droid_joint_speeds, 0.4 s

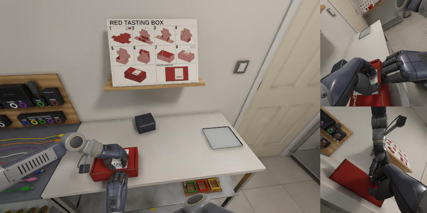R joints -27 32 -83 65 -59 -99 107, 418 147 876, 85 0 -53, 53 0 85, 15, tips 15 31 125, 21 62 126, 4 62 126, -13 62 122, -28 64 109. L joints 55 79 -102 93 107 -50 -43, 458 142 908, -5 -3 -100, -32 95 -1, 26, tips 15 -27 124, 21 -67 125, 4 -68 125, -13 -67 122, -27 -69 109. Torso joints 599. Base. Head -7 36. Camera 119 -9 1477, 81 -10 -58, -12 -99 0

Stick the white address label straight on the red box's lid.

[0.63, -0.20, -0.43, 0.78, -0.16, -0.04, -0.42, 0.51, 0.000, -0.042, 0.000, 0.000, 0.043, 0.000, 0.000, 0.046, 0.000, 0.000, 0.031, 0.000, 0.000, 0.038, 0.003, 0.13, 0.20, 0.18, 0.06, 0.20, -0.23, -0.03, 0.46, 0.000, 0.033, 0.000, 0.000, -0.030, 0.000, 0.000, -0.032, -0.002, 0.000, -0.030, 0.000, 0.000, -0.029, 0.002, -0.001, 0.000, 0.000, 0.000, 0.00, 0.00]
